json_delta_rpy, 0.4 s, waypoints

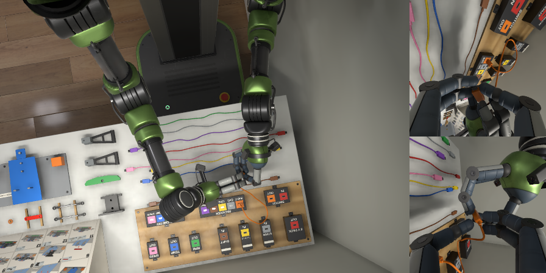R 508 89 129, -17 95 -25, -4 25 97, 12, tips 0 -15 129, 12 16 131, -12 13 130. L 503 93 113, 54 -35 -77, 84 27 47, 4, tips 0 11 129, 12 -8 129, -12 -12 131. Base. Camera 461 -22 1401, -7 2 -100, 18 98 0

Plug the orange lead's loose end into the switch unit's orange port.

{"right": {"position": {"x": -0.8, "y": -1.1, "z": -1.1}, "rotation": {"roll": 3.4, "pitch": 2.6, "yaw": -3.4}, "grip": 0.10, "thumb": {"thumb_x": 0.0, "thumb_y": -0.2, "thumb_z": -0.1}, "index": {"index_x": 0.0, "index_y": -1.2, "index_z": -0.1}, "middle": {"middle_x": 0.0, "middle_y": 1.7, "middle_z": 0.5}}, "left": {"position": {"x": 0.1, "y": 0.1, "z": 0.0}, "grip": 0.00, "thumb": {"thumb_x": 0.0, "thumb_y": -2.6, "thumb_z": -1.5}, "index": {"index_x": 0.0, "index_y": -0.1, "index_z": -0.1}, "middle": {"middle_x": 0.0, "middle_y": 5.1, "middle_z": -2.3}}, "base": {"forward": 0.2, "left": 0.1, "turn_left": 0.0}}
